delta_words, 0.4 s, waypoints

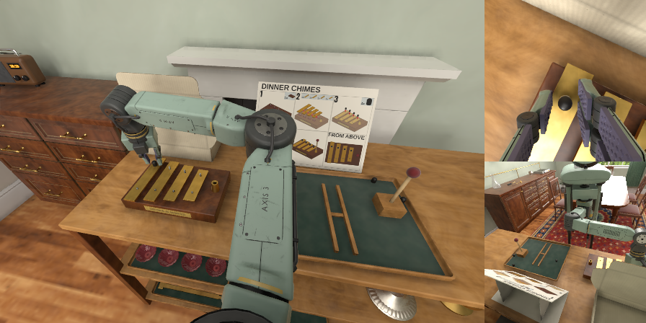R -306 445 533, -8 94 32, 97 0 25, 28. Base. Camera 533, 0 65 76, 100 0 0

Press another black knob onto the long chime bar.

R right 46 up 45 near 11 tipaway 0 open 3 B500500500
